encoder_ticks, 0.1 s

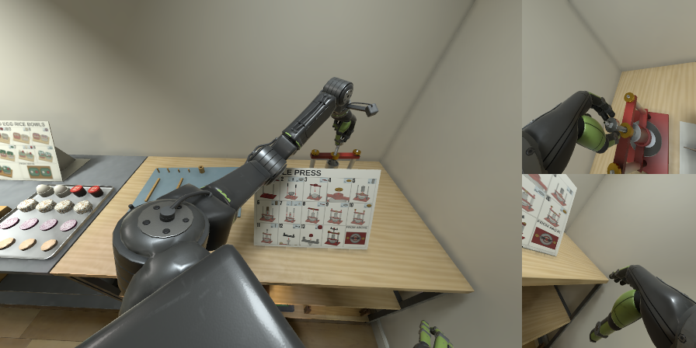R joints 26 47 -90 129 -47 -86 96, 368 -134 72, 58 0 -81, 81 -1 58, 96, tips 15 -12 123, 21 106 124, 4 106 125, -13 107 122, -28 104 102. L joints 68 25 -19 60 29 -86 5, 679 330 286, 0 1 -100, -100 -4 0, 27, tips 17 -27 124, 24 -69 125, 6 -70 126, -10 -40 63, -21 -39 57. Torso joints 452. Base. Head 51 43. Camera 75 66 647, 46 57 -68, 78 -63 0
2347,2578,1021,3519,1514,1072,3141,96,15,-12,123,21,106,124,4,106,125,-13,107,122,-28,104,102,2820,2328,1827,2736,2375,1067,2106,27,17,-27,124,24,-69,125,6,-70,126,-10,-40,63,-21,-39,57,452,0,0,2048,2632,2532

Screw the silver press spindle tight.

2347,2578,1021,3518,1515,1072,3142,96,15,-12,123,21,106,124,4,106,125,-13,107,122,-28,104,102,2834,2278,1785,2733,2178,996,2422,28,17,-26,124,24,-68,125,6,-68,126,-10,-40,65,-21,-39,59,452,0,0,2048,2630,2531
